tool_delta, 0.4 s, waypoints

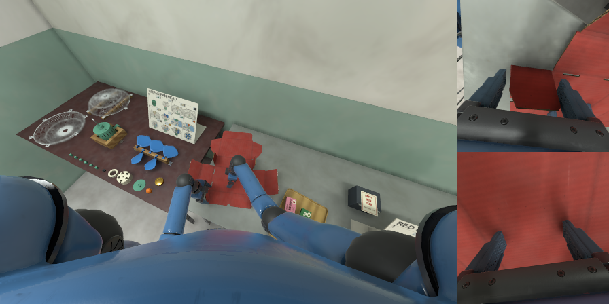R 11 894 376, -17 99 2, -13 0 -99, 94. L -121 867 267, 35 94 2, 12 -7 99, 84. Base. Camera 911, 0 84 54, 100 0 0

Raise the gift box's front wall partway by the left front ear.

R503501512500499500500 L500503500504500499471 B500500500
